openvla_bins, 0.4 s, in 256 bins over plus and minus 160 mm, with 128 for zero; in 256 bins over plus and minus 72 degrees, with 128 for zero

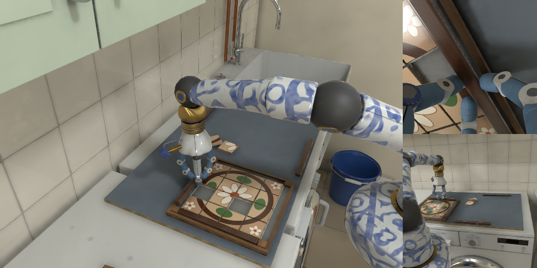R -9 117 914, 7 87 49, -7 -49 87, 19, tips 0 -16 146, 17 10 147, -15 7 146. Base. Camera 651, 2 -83 -55

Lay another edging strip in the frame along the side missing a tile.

127 132 131 125 127 129 8 128 128 128 128 128 128 128 128 128 128 128 128
